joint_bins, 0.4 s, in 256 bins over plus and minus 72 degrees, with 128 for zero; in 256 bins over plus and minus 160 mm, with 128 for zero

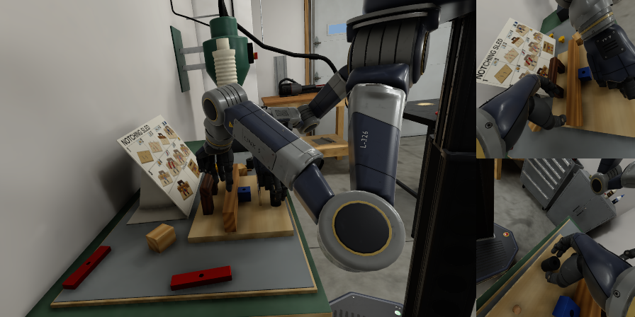R joints 8 49 -71 84 79 -82 -61, 326 97 70, -1 1 -100, -61 79 1, 42, tips 15 18 124, 24 75 126, 6 75 125, -10 40 62, -21 40 57. L joints 75 48 -73 116 64 -83 -14, 424 220 154, -1 0 -100, -76 65 0, 49, tips 15 -15 124, 24 -79 126, 7 -79 126, -10 -41 66, -21 -40 59. Torso joints 633. Base. Camera 131 722 417, 41 -85 -33, -91 -40 -11

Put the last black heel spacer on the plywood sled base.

128 132 129 131 132 126 132 112 128 128 128 128 128 128 128 128 128 128 128 130 128 128 129 128 128 128 128 128 128 128 132 128 128 128 128 128 128 128 128 128 128 128 128 128 128 128 128 128 128 128
